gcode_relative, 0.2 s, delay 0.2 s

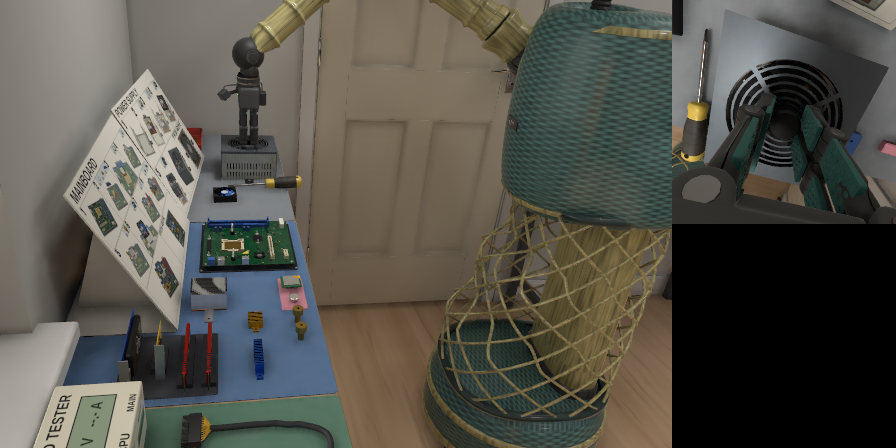R 869 -247 108, -1 0 -100, 9 -100 0, 29. Base. Camera 807 1333 638, -12 -88 -45, -99 10 7

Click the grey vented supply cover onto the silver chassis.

G91 G1 X-0.9 Y-0.2 Z-2.6 A0.0 B0.0 C0.0 S0.0
